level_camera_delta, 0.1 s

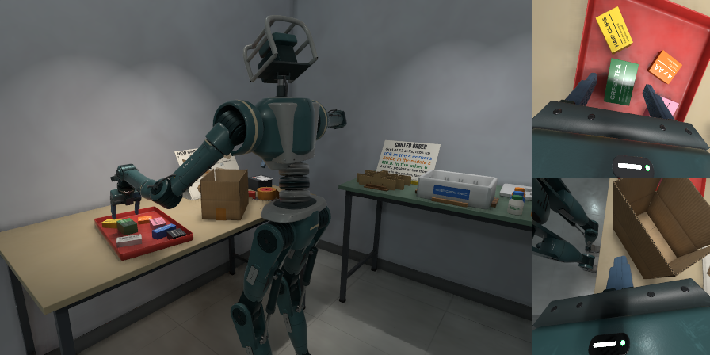R -16 321 1578, -44 74 -51, -88 -23 42, 0. L -601 468 1272, -25 93 27, 75 1 66, 82. Base. Camera 552, 0 24 97, 100 0 0

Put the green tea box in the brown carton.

R500500500 L500534504500499500500 B500500500
